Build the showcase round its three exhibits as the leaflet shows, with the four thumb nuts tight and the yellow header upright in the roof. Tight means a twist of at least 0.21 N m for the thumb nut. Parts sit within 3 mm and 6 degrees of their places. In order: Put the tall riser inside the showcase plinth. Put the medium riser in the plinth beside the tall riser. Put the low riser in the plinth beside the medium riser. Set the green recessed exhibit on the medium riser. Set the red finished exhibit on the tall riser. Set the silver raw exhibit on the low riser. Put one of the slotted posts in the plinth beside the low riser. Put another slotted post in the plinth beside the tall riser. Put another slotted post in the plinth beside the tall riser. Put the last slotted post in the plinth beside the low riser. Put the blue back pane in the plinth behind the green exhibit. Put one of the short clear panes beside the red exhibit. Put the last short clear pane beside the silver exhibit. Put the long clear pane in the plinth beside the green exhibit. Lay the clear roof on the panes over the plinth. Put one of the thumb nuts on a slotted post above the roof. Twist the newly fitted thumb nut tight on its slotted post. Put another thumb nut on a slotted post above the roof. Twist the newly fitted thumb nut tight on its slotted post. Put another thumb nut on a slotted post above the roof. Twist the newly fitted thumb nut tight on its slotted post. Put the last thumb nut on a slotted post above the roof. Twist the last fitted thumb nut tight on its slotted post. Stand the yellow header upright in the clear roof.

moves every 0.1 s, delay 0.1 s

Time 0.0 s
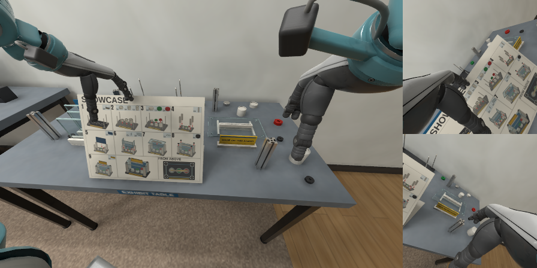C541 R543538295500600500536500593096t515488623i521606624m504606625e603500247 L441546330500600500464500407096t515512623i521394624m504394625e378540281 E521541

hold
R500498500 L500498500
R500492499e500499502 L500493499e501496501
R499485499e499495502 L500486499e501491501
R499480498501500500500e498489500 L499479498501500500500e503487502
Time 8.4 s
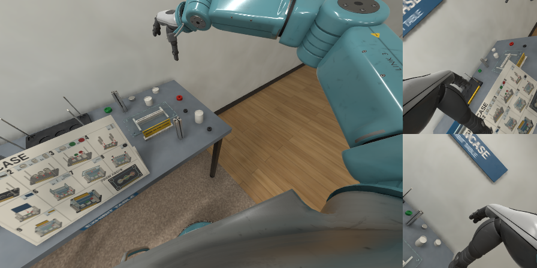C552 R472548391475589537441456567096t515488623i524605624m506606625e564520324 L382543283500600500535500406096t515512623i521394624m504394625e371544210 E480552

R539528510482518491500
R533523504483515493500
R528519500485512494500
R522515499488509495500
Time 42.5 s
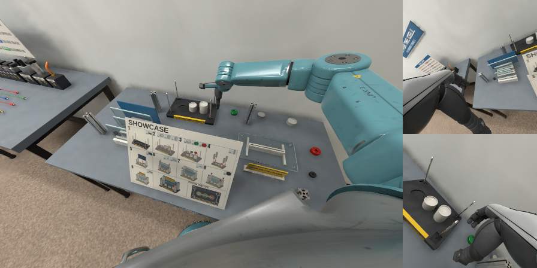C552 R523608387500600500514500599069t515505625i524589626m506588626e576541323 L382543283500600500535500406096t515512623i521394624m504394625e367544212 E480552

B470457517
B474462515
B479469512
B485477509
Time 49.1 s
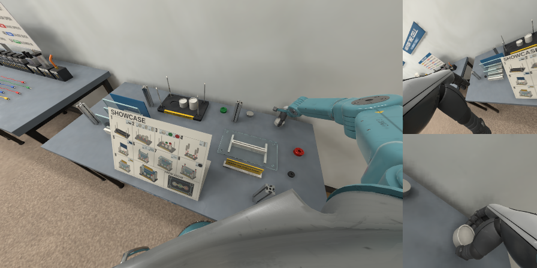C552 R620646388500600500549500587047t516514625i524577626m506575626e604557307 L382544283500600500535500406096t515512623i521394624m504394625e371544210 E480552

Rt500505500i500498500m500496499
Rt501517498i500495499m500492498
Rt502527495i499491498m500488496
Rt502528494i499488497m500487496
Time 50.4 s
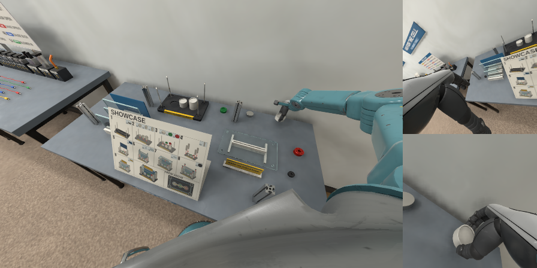C552 R614633389500600500547500588043t516516624i524574626m506573625e611548304 L382544283500600500535500406096t515512623i521394624m504394625e371544210 E480552

R459469505500491500500
R458468505500492500500
R457467505499492500500
R457468505499492500500
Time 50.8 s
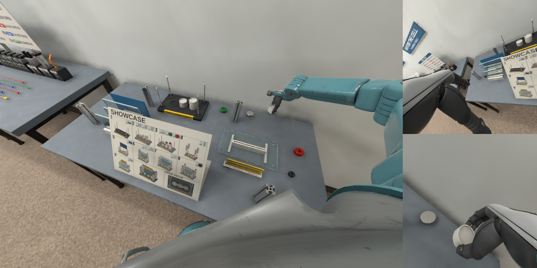C552 R599621391500600501537499593043t516516624i524574626m506573625e612544304 L382543283500600500534500406096t515512623i521394624m504394625e371544210 E480552

R456468506500492501500
R457468506500492501500
R460470505500492500500
R464473504500493500500e488489511
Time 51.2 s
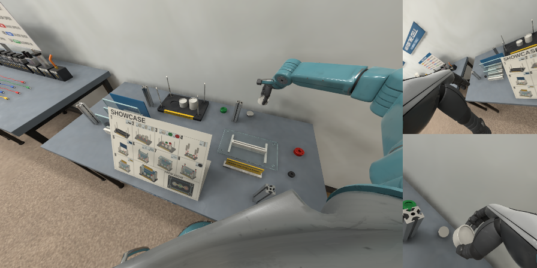C552 R581607393500600500526500596043t516516624i524574626m506573625e609540307 L382543283500600500535500406096t515512623i521394624m504394625e371544210 E480552

R471479503500494500500
R479485503500496500500
R489492501
hold
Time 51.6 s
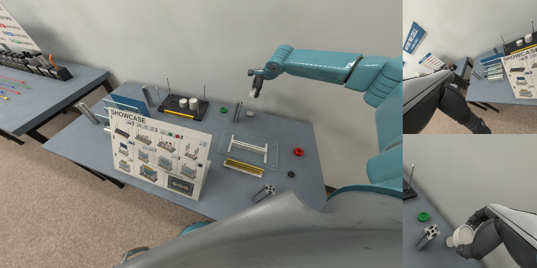C552 R568598394500600500518500598043t516516624i524574626m506573625e604537311 L382544283500600500535500406096t515512623i521394624m504394625e371544210 E480552

hold
hold
B502502500
B507507500
B513515500
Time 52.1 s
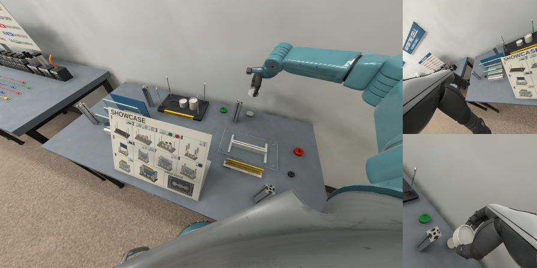C552 R567597394500600500518500598043t516516624i524574626m506573625e604536311 L382543283500600500535500406096t515512623i521394624m504394625e370544210 E480552

B520523500
Rt503528494 B527530500
B533536500
B537541500
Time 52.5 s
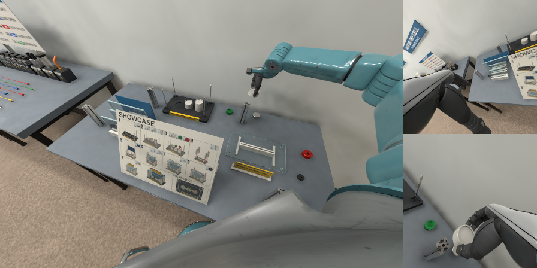C552 R567597394500600500518500598043t516516624i524574626m506573625e604537311 L382543283500600500535500406096t515512623i521394624m504394625e370544210 E480552

R499500501 B541545500
B543548500
B544550501
B545550501
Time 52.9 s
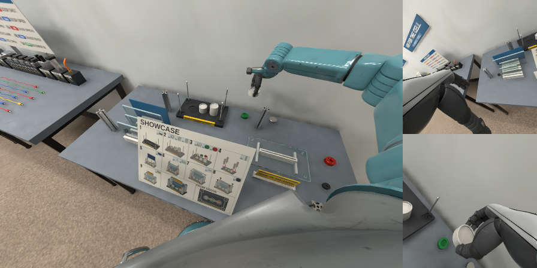C552 R568597395500600500518500598043t517516624i524574626m506573625e604536311 L382543283500600500535500406096t515512623i521394624m504394625e371544210 E480552

B544549500
B542546500
B539543500
B535538500
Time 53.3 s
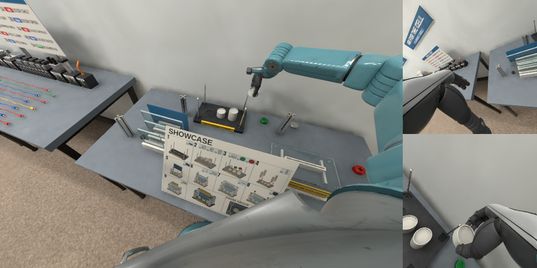C552 R568598394500600500518500598043t517516624i524574626m506573625e605536310 L382544283500600500534500406096t515512623i521394624m504394625e371544210 E480552

Rt501528494 B529533500
B523527500
B517519500
B511511500
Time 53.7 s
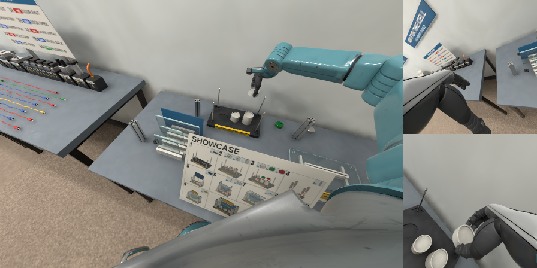C552 R568597394500600500518500598043t516516625i524574626m506573625e604536311 L382544283500600500534500406096t515512623i521394624m504394625e370544210 E480552

hold
hold
hold
hold
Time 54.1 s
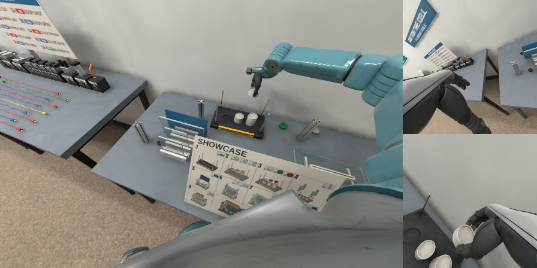C552 R568598394500600500518500598043t516516625i524574626m506573625e604536310 L382544283500600500534500406096t515512623i521394624m504394625e371544210 E480552

hold
hold
hold
R499501500
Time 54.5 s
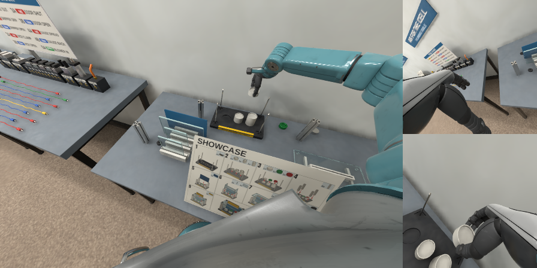C552 R568598394500600500518500598043t516516625i524574626m506573625e605536310 L382544283500600500535500406096t515512623i521394624m504394625e371544210 E480552

R493508500500499500500
R486517501500497500500
R479527501500496500500t500528493
R473534501500495500500
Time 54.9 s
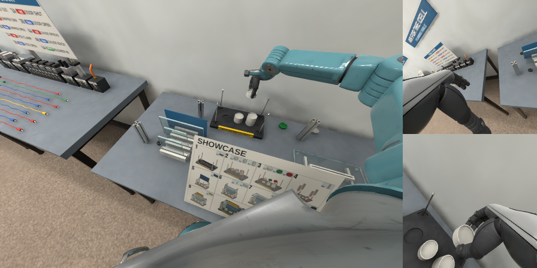C552 R565601395500600500516500599043t516516625i524574626m506573625e603538312 L382544283500600500535500406096t515512623i521394624m504394625e371544210 E480552

R469538502500494500500
R468539502500493500500
R468540502500493500500e474517512
R469540501500493500500e472517511
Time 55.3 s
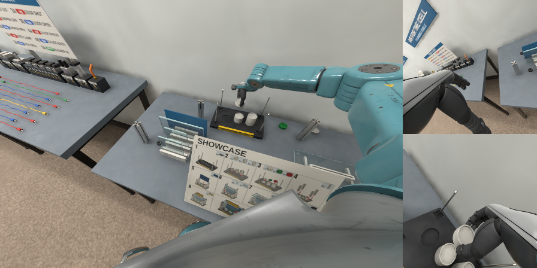C552 R551618395500600500506500600043t515516624i524574626m506573625e591546318 L382544283500600500535500406096t515512623i521394624m504394625e371544210 E480552

R474539501500495500500
R480536501501497501500
R489531500
R495524500500499500500
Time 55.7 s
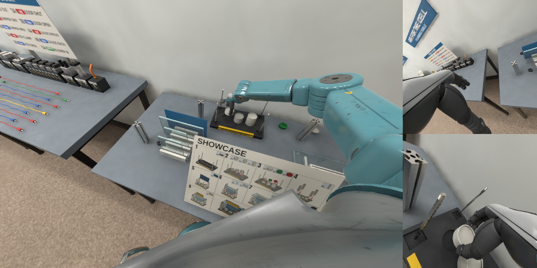C552 R541634396500600500500500600043t515516624i524574626m506573625e582554320 L382544283500600500535500406096t515512623i521394624m504394625e371544210 E480552

R499513500
R499504500
hold
hold
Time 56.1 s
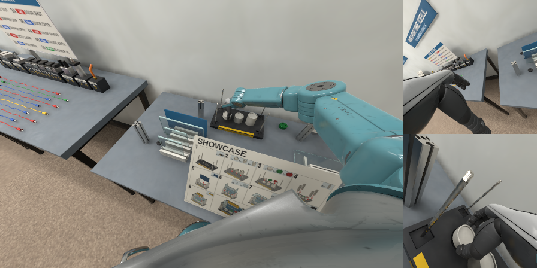C552 R540639396500600500499500600043t515516624i524574626m506573625e580557320 L382544283500600500535500406096t515512623i521394624m504394625e371544210 E480552

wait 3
R501499500
hold
hold
R500500500
hold
hold
R499503500
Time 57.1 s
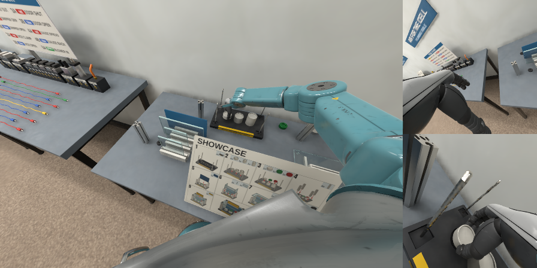C552 R540639396500600500499500600043t515516624i524574626m506573625e580556320 L382544283500600500535500406096t515512623i521394624m504394625e371544210 E480552

R499506501
R499506501t502528494
R500504501
R500505500
